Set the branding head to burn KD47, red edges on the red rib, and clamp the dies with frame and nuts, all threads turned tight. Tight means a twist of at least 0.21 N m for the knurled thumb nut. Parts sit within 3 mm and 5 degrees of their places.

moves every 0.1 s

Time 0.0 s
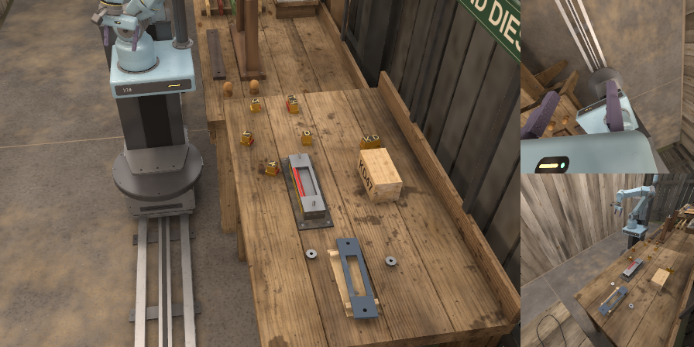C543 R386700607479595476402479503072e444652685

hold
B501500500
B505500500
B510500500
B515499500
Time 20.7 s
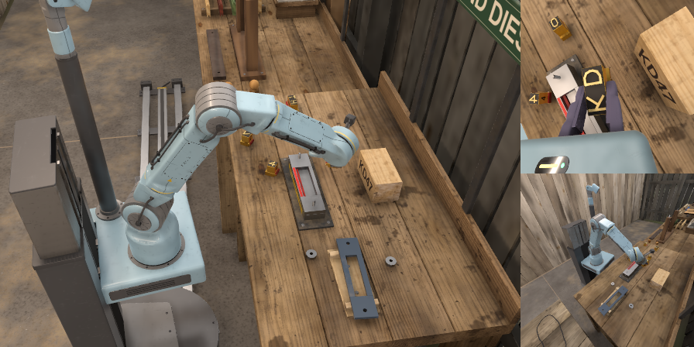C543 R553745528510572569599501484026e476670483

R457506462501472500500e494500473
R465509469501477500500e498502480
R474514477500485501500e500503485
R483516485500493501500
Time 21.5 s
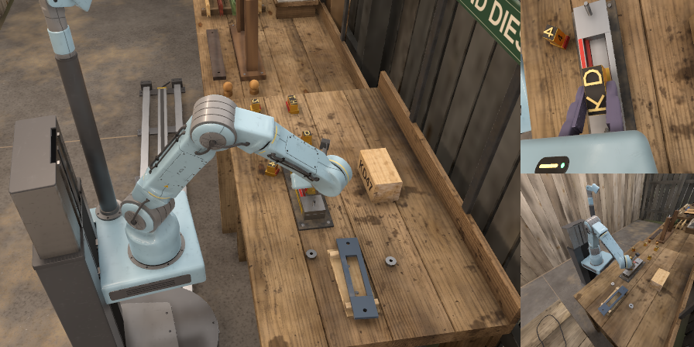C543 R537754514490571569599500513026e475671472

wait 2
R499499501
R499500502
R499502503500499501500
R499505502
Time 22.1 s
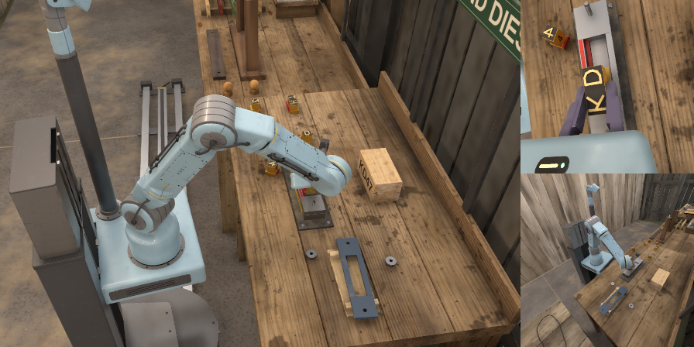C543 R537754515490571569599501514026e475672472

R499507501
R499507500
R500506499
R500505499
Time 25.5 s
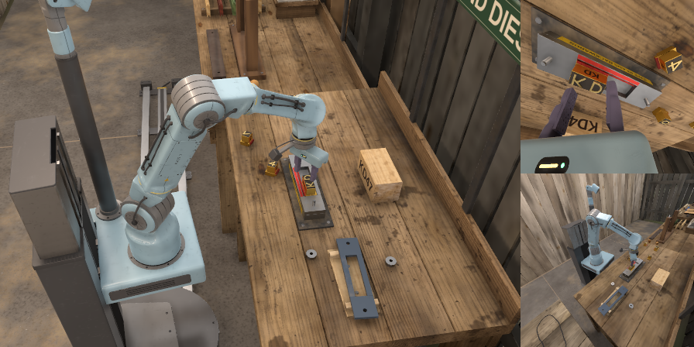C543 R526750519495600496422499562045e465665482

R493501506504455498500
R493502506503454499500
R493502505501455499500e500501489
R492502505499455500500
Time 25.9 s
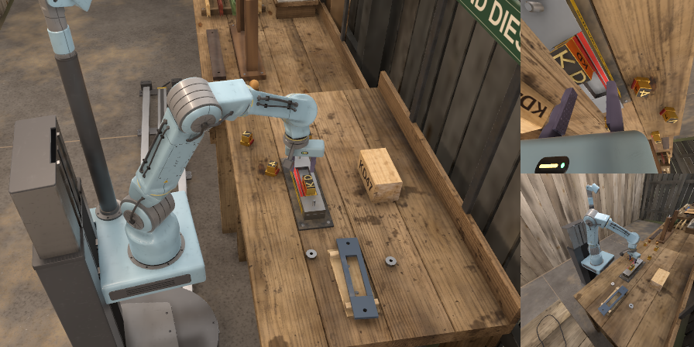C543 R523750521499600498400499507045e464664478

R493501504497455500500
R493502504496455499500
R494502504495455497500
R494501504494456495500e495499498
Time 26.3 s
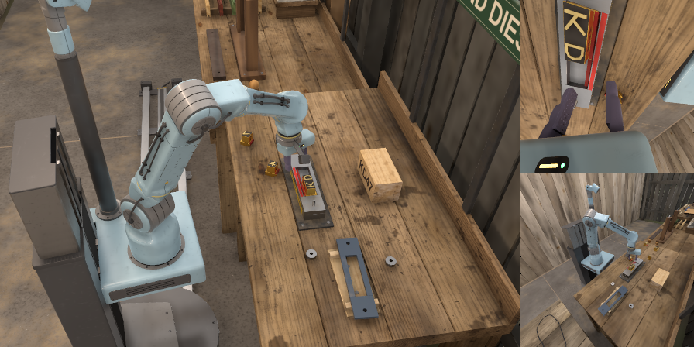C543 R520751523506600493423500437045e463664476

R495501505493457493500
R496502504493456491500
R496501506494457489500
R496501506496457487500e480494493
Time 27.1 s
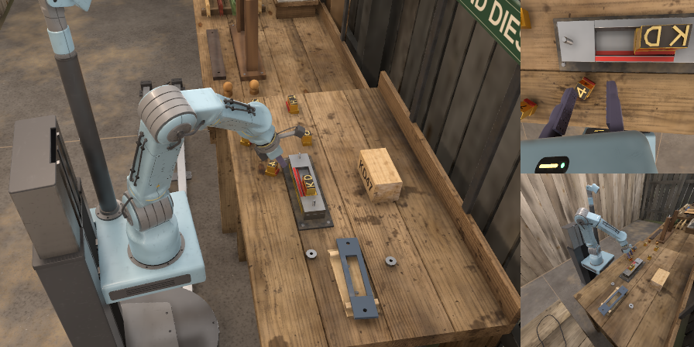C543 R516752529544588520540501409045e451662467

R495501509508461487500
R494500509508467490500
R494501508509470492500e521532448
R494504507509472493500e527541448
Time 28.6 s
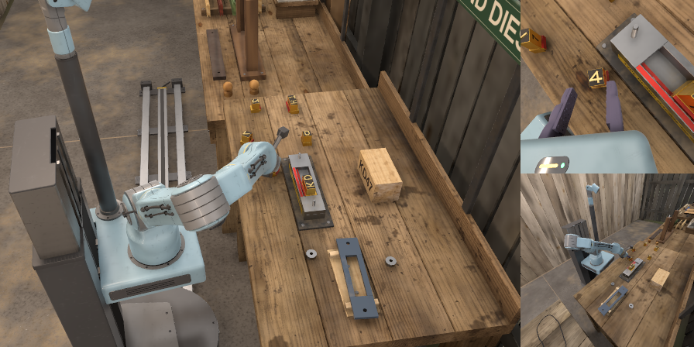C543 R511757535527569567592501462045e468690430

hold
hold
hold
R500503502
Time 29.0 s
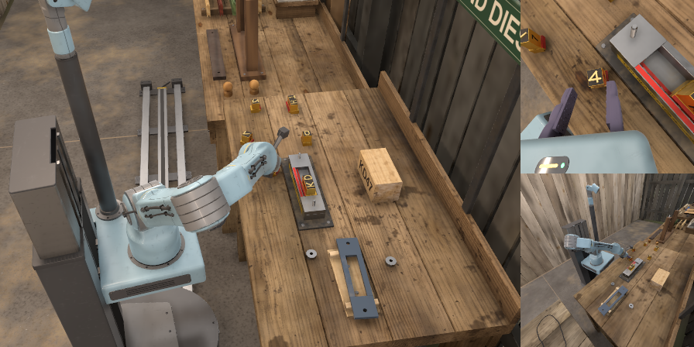C543 R511757534527569567592501461045e468690430

R501508504501501500500
R501512507
R501515508e504482526
R500515509e510492520
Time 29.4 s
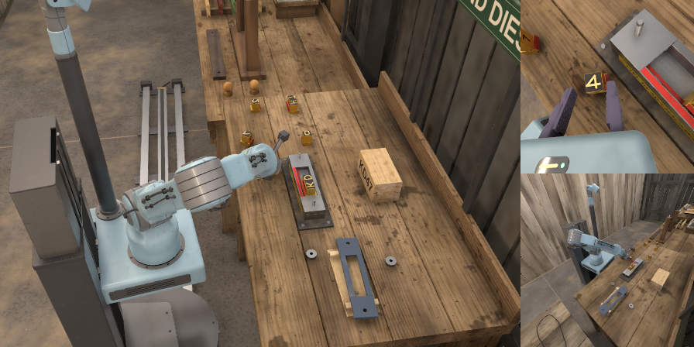C543 R512762537528569567592501461045e470684438

R500513509500500500492e518509505
R501509508e519516496
R501505504501500500460e512512496
R500502502501500500463e505506498
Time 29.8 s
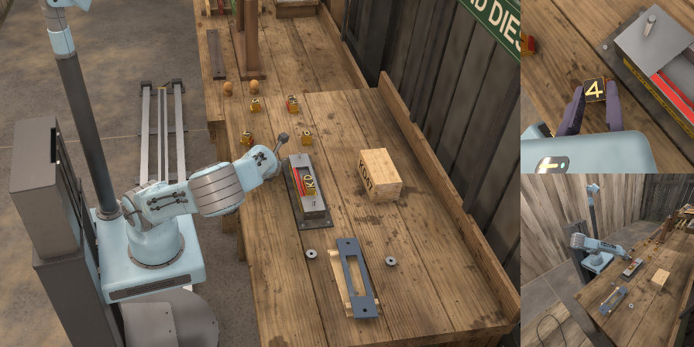C543 R512766540528568568592502461026e476688439

Re501502499
hold
hold
R501496500
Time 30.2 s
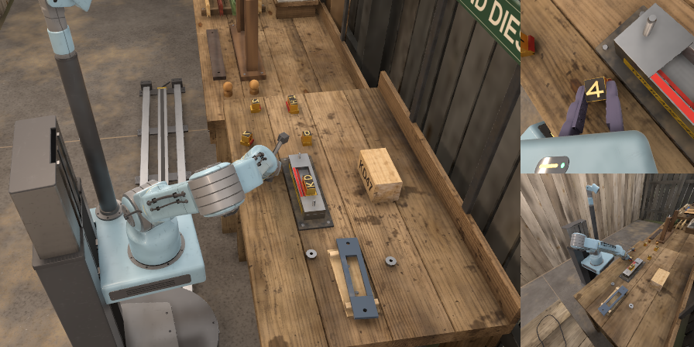C543 R512766540527568568592502461026e476688439

R502489500
R505481498500504500500e477473516
R507477497500510500500e478480509
R508481496499514500500e487493499
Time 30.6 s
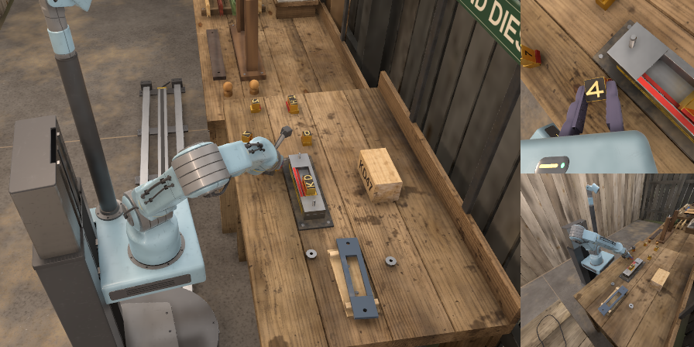C543 R514758539534569564588502452026e468679444

R506489497499516500500e500505493
R507494496500517500500e506509492
R506494496501519499500e506505498
R506494496500525499500
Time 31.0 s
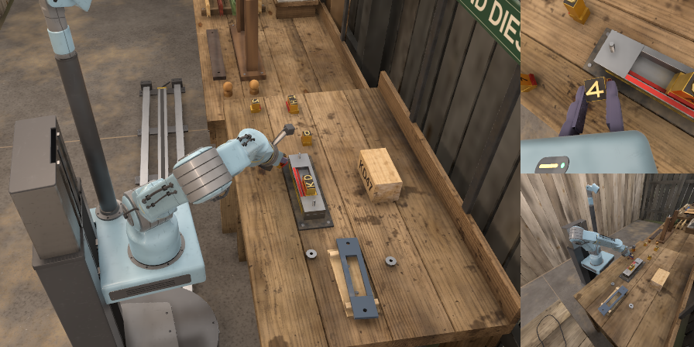C543 R517756537550569552571501430026e469681442

R508494494500531500500
R508494494500535500500
R508495493500535499500
R508495492499535499500e498480546
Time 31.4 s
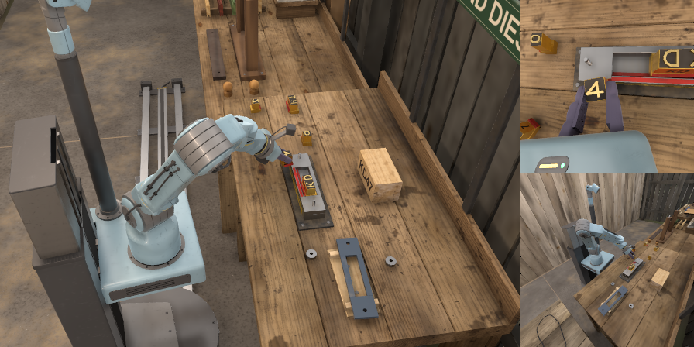C543 R521754535569569521528500404026e469674455

R508495491499536500500
R507495492500536500500
R506495492500535500500e504492542
R506495492500536500500e510498538
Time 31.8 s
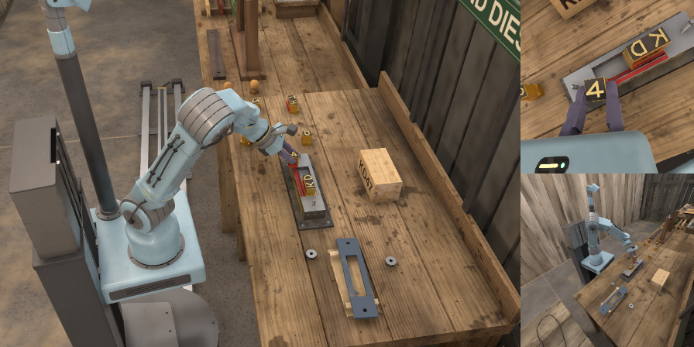C543 R524752531570569482476500403026e470668474

R505496492499536500500e514502535
R504496493499536500500e516505532
R503497493500535500500e517508528
R502497494500535500500e518510525
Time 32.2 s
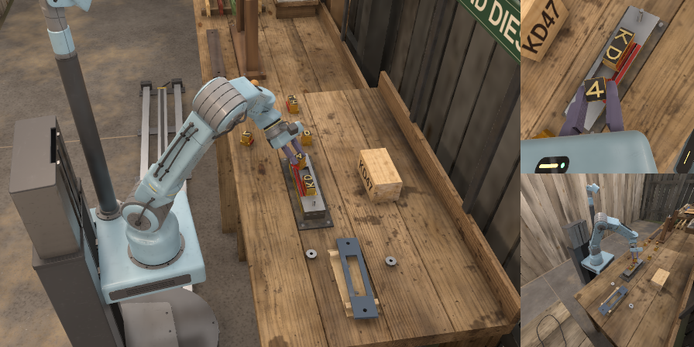C543 R526750528551569449429500429026e477670487

R502498495499535500500e519512523
R502499496499535501500
R501500496500534501500
R502502496500527500500
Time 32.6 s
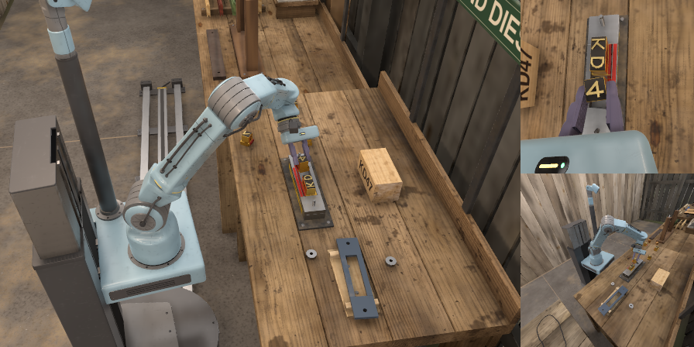C543 R527750526519569430404498472026e484675496

R504505497500519500500
R505507498500511500500
R504507498
hold
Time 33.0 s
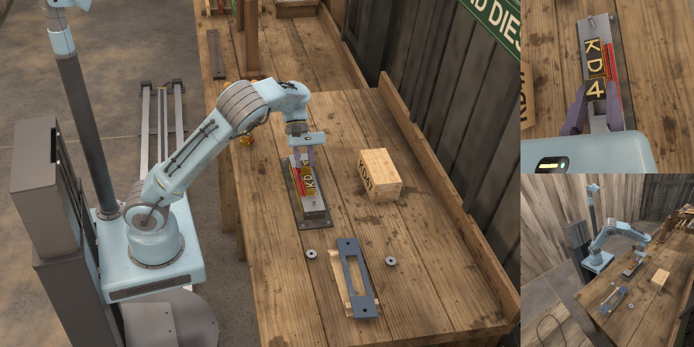C543 R528753525509569428401498486026e489679498

hold
hold
R500501499
R501502499499501499500
R501504499e505505498
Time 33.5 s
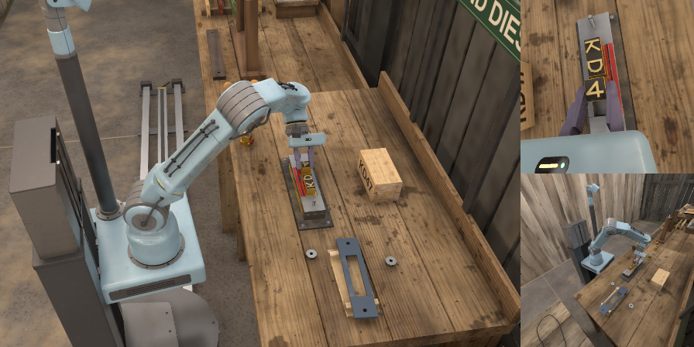C543 R529754525509568428401499486026e489679498

R501506499e506505496
R501508498
R500508499
R500507499
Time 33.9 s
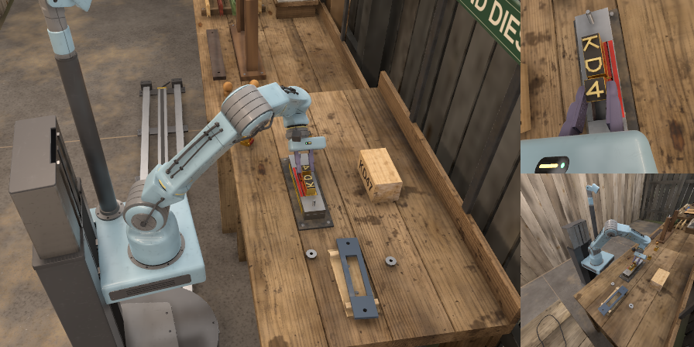C543 R529757524509568427401499487026e492682497

R500505498
R501503499
R500501499
R500500500
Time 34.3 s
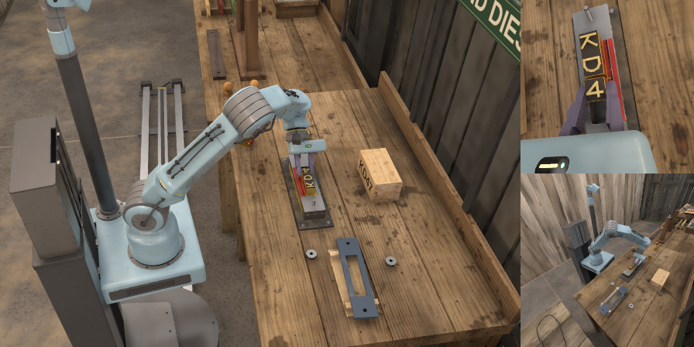C543 R529759524509568427401499486026e493682497

hold
hold
R500500500500500500512
hold
hold
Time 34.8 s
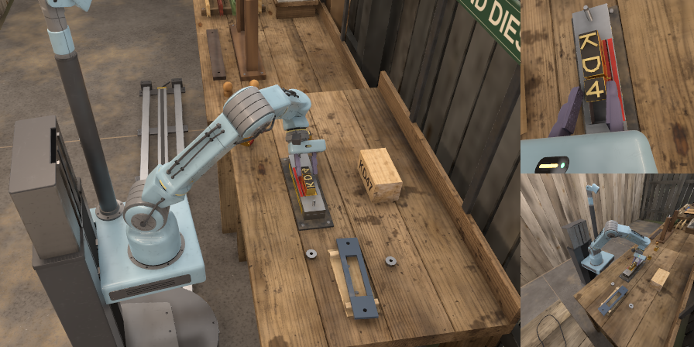C543 R529759523509568427401499487038e493682497

hold
R500499500
R499495500
R497489502500498500500
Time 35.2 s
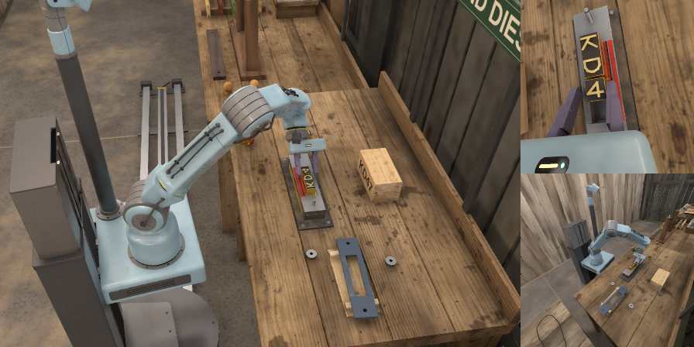C543 R529757524509568427401499486038e492682497

R494482505501495500500
R492480509501488500500
R492484512501479501500e481485496
R491491515501472501507e482486493
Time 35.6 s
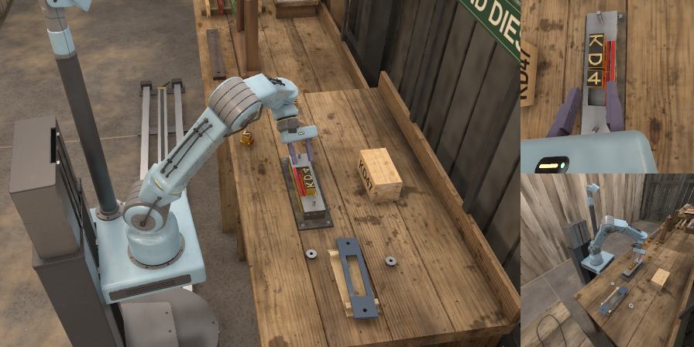C543 R525750528525569433407499464038e485676497

R490496518501467500500e482486490
R487499521502464501500e482487489
R487500522502465501500e483489487
R486501522501466501500e485491486
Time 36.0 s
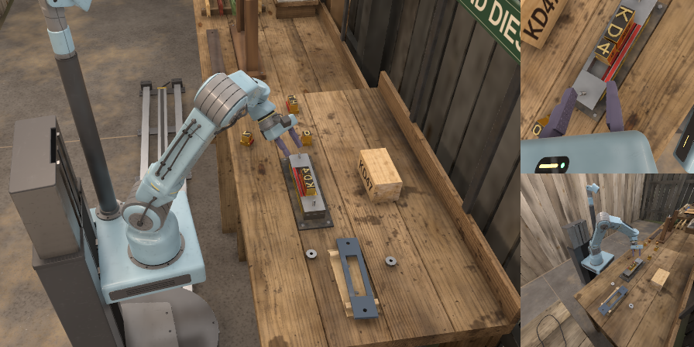C543 R520749537555571456438499422045e477670492

R485501523501465501500e487493484
R485501523501465502500e489495481
R484501524501464502500e493497479
R484502524501465502500e498501477
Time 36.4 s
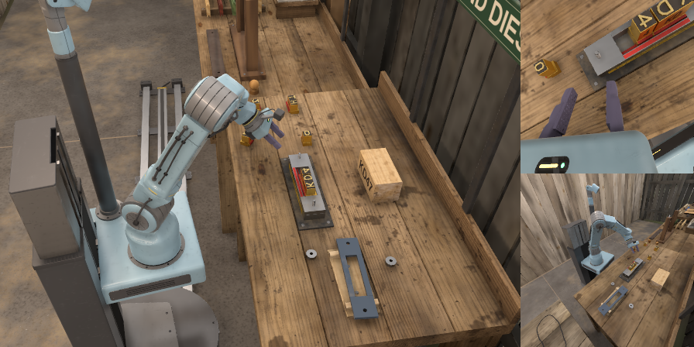C543 R513750547568573490486499401045e472668485

R483502524501465502500e503505475
R483501524500465502500e508509474
R482501524500464502500e513512474
R482501523500465502500e517516475
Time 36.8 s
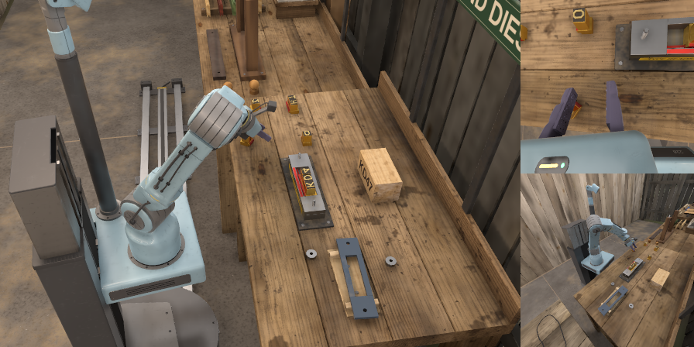C543 R505750557562575525538500408045e475671474

R482501523500465502500e520519476
R482502522500465502500e523522479
R483503520499466502500e524524482
R484506518499469502500
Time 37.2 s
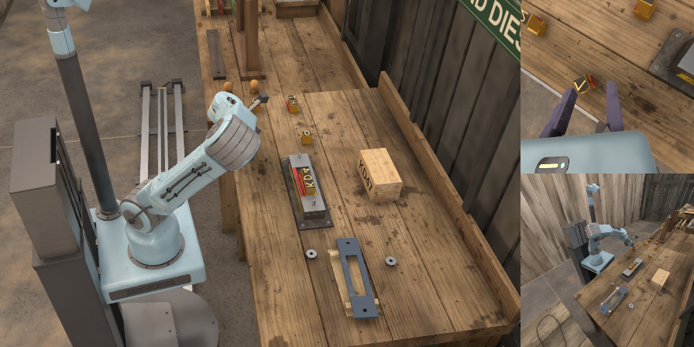C543 R497751566540576551579500439045e484679465

R487510515499476502500
R490512512500483501500
R494512508500491501500
R497508503
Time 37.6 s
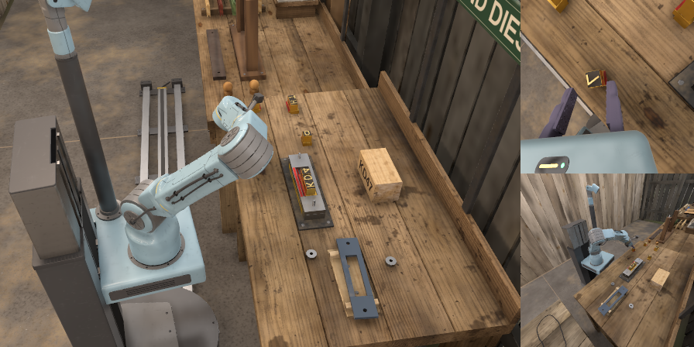C543 R493756571527577558590501457045e491686465

R499504501
R500501500500500500500
hold
hold
R499504501
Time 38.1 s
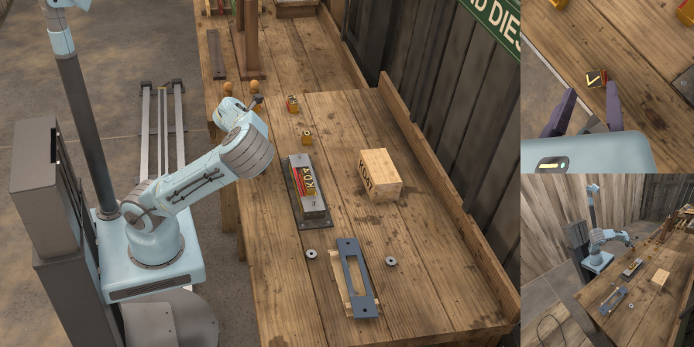C543 R492756571527577558590501457045e491686466

R499509503
R499514506
R500518508499500500500
R500518509e514509517
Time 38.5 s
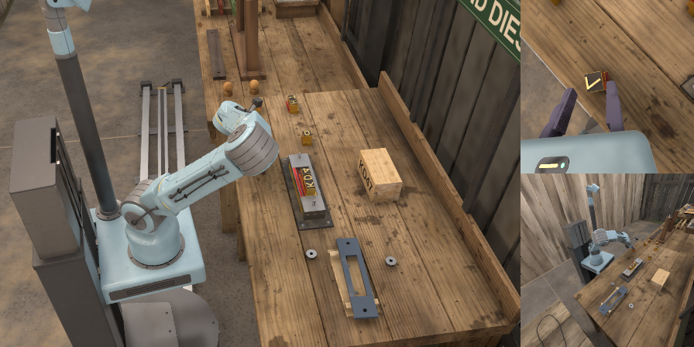C543 R492762573527577558590501457045e495688471

R501514508500500500492e513510514
R501509506e509507509
R500504503500500500460e503503506
R500501501500500500463e501501502
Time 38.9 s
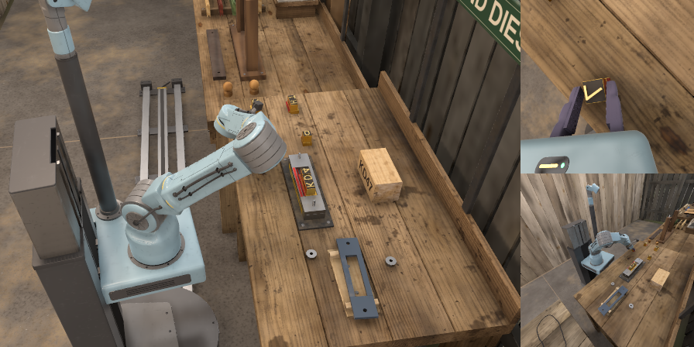C543 R492766576527577557590501457029e499691475

Re500500501
hold
hold
R502495498
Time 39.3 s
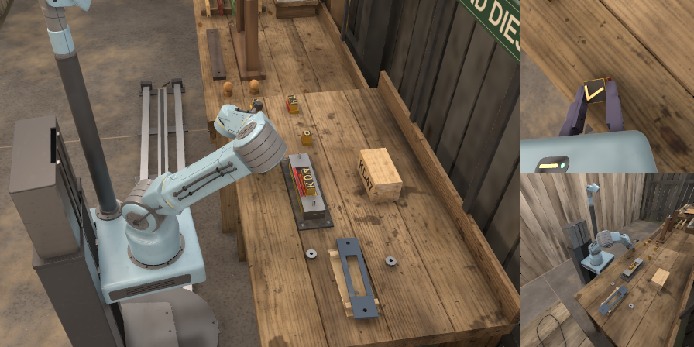C543 R492766576527577557590501457026e499691475

R505489495500501500500
R509483491500506499500
R512481488500512499500
R514483486500521500500e482484496
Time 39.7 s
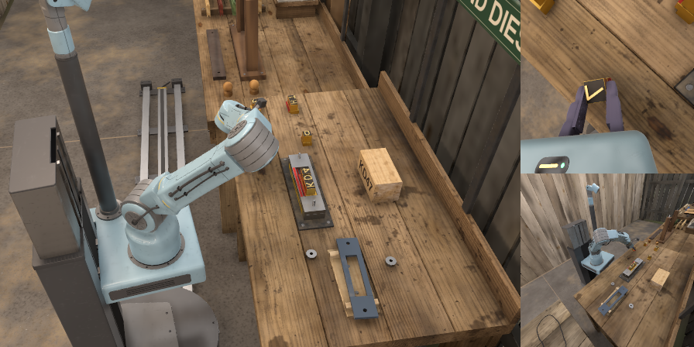C543 R496760572532577555586500449026e493686471

R515488485500529500500e482482507
R515490485500533500500e481480516
R515491484500534500500
R516491483500535499500
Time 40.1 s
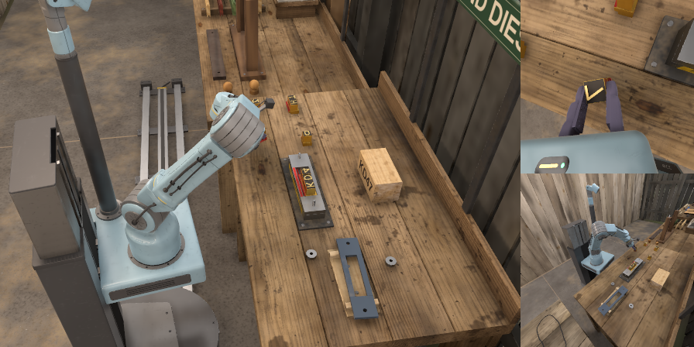C543 R503756566552578534555500416026e485678476

R516491481500536499500
R516490481500535500500e485488519
R516490479500535500500e490492517
R516490479500535499500e491493518
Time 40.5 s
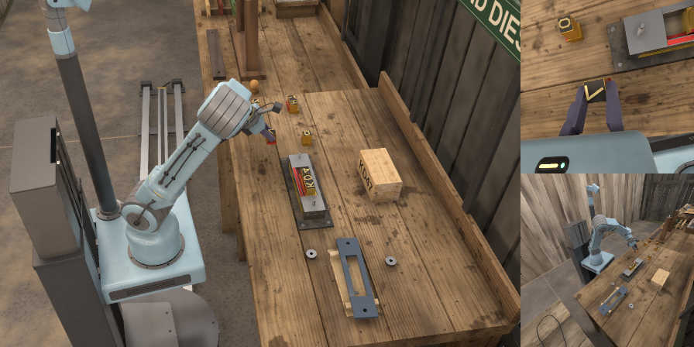C543 R510752557563578503505499400026e479672484

R516490479500535499500e494494518
R516491479500534500500e497497516
R515491479500535500500e500500515
R513491481500534499500e503502515
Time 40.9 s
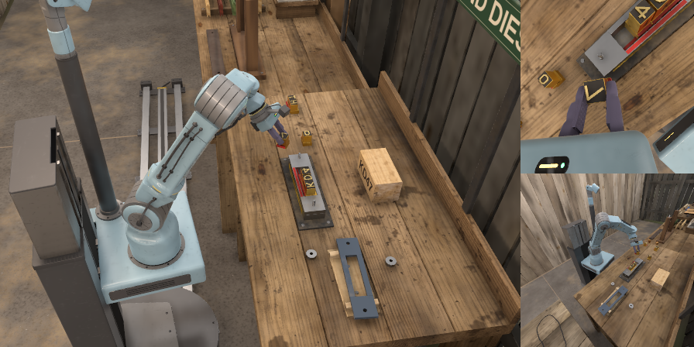C543 R517748548556578471454499411026e477671491

R512492482500535499500e506504515
R511494483500535500500e509506514
R510496484500535500500e511508513
R509497486499534500500e512509512
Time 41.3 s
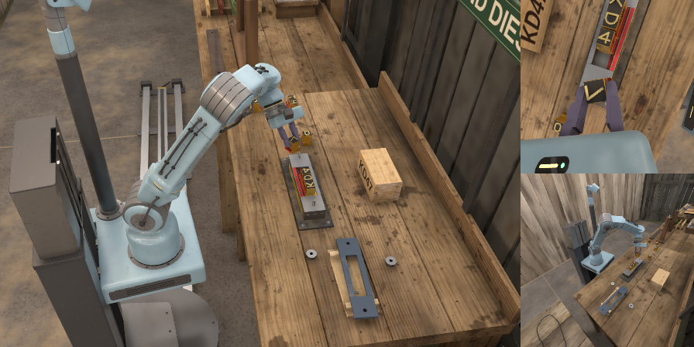C543 R522746541534578447416499446026e481673497

R508499487499532500500e513510510
R509502487500527500500e513510505
R509506487500519500500e513510500
R509511490500510500500
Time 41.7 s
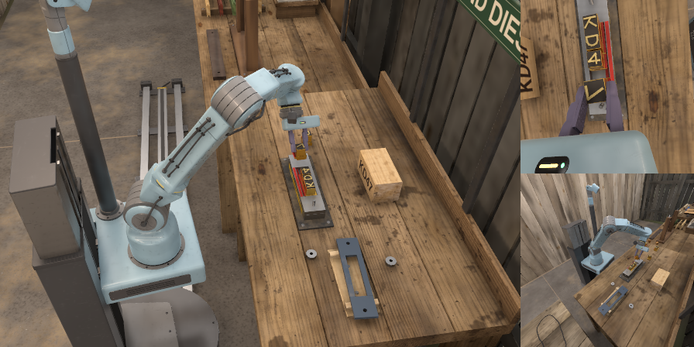C543 R525747535510577437401498483026e486677499

R508516492500504500500
R505515495
R501510498
R500504500
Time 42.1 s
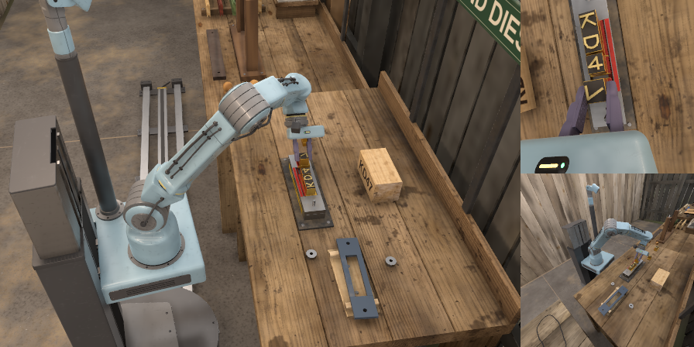C543 R528753533507577437401498487026e490680498

R500501500
hold
hold
hold
R500501497502500500500
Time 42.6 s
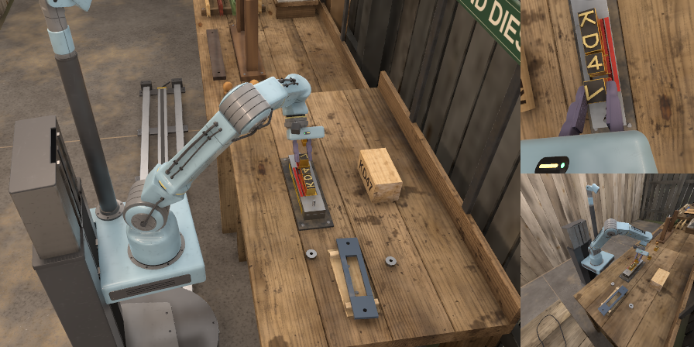C543 R528754533507577437401498486026e490680498

R500503495504500500500
R501504496504500500500
R501503498504500500500
R500502499
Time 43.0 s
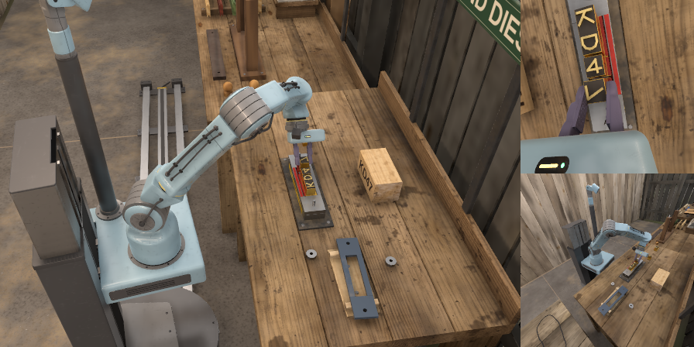C543 R528755531507581442401499486026e491681494

R500502498
hold
R500501499
R500501499498500500500
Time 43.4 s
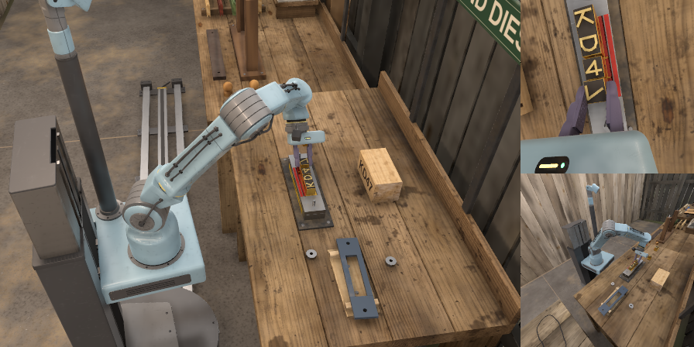C543 R528756531507581442401499486026e491681493

R500502500497500500500
R500504501496500499500
R500504501496500499500
R499505501
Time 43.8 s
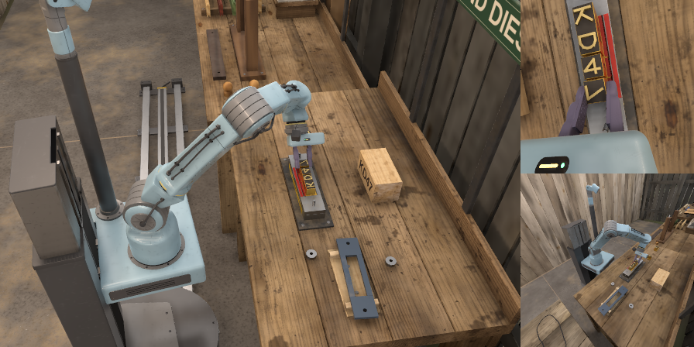C543 R528758531508578437401499486026e492682496

R500504501498500500500
R500502501
hold
hold
hold
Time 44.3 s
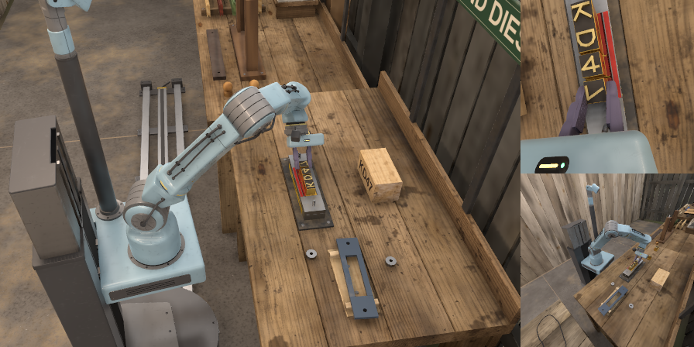C543 R528759531508577437401499486026e493683497

R500500500500500500512
hold
hold
hold
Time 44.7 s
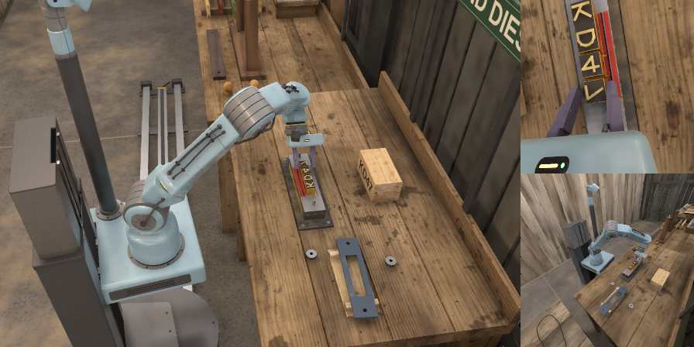C543 R528759531508577437401499486038e493683497

R500498500
R499495500
R498486498
R499475495e486488495
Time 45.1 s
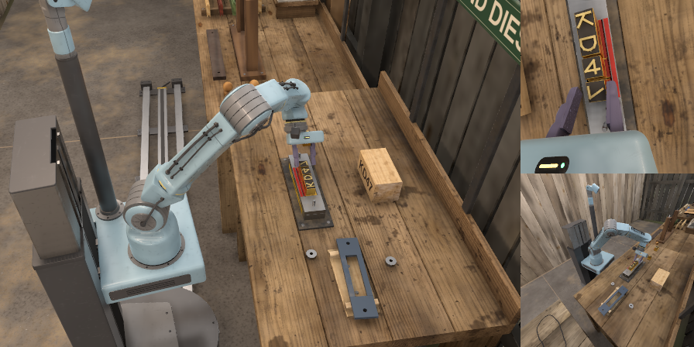C543 R527755531508577437401499486038e491681497

R502472485500501500500e484486489
R507477470e483485481
R510487455499501500534e484488475
R512498445499501500500e486492470
